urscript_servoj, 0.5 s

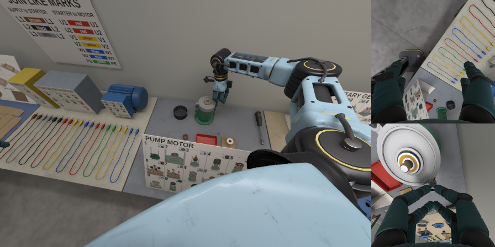R joints 78 61 -92 81 -97 90 -101, 469 -415 165, -21 -13 -97, 53 -85 0, 4, tips 19 -11 130, 19 9 130, -19 5 130, -19 -5 130. L joints 136 83 -123 113 -80 100 29, 399 382 354, 0 0 -100, 100 0 0, 112, tips 19 66 131, 19 -66 131, -19 -66 131, -19 66 131. Torso joints 846. Base. Head -26 57. Camera 117 -31 683, 48 -23 -84, -43 -90 0
servoj([1.3604, 1.0649, -1.6025, 1.4080, -1.6894, 1.5789, -1.7709]) # right
rq_move(246) # right
set_thumb([0.019, -0.011, 0.130]) # right
set_index([0.019, 0.009, 0.130]) # right
set_middle([-0.019, 0.005, 0.130]) # right
set_ring([-0.019, -0.005, 0.130]) # right
servoj([2.3814, 1.4407, -2.1442, 1.9674, -1.3928, 1.7479, 0.5139]) # left
rq_move(0) # left
set_thumb([0.019, 0.066, 0.131]) # left
set_index([0.019, -0.066, 0.131]) # left
set_middle([-0.019, -0.066, 0.131]) # left
set_ring([-0.019, 0.066, 0.131]) # left
set_torso([0.846])
set_base([0.000, 0.000, 0.0000])
set_head([-0.4496, 0.9997])

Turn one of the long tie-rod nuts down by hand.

servoj([1.3083, 1.0892, -1.5358, 1.3180, -1.4668, 1.5238, -0.8052]) # right
rq_move(255) # right
set_thumb([0.019, 0.003, 0.123]) # right
set_index([0.019, -0.015, 0.117]) # right
set_middle([-0.019, -0.016, 0.116]) # right
set_ring([-0.019, 0.017, 0.116]) # right
servoj([2.3774, 1.4437, -2.1478, 1.9689, -1.3973, 1.7421, 0.5122]) # left
set_torso([0.849])
set_head([-0.4473, 0.9997])
